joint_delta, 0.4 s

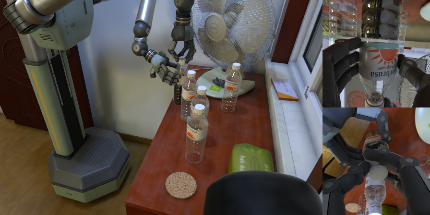R joints 120 -1 -127 64 -69 43 118, 630 -29 1018, 0 1 -100, 81 59 1, 19, tips 0 -17 143, 23 -8 139, 0 20 146, -23 17 146. L joints 107 9 -132 112 -29 -65 69, 626 -36 931, 89 -27 -37, 29 96 0, 49, tips 0 37 145, 23 -29 147, 0 -30 146, -23 -29 146. Torso joints 684. Camera 817 -966 1438, -23 78 -58, 96 29 0

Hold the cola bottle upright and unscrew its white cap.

R526482443515559546356485t500526486i500500500m500480493r500481493 L503496487501516506495485t500474494i500515496m500515497r500515496
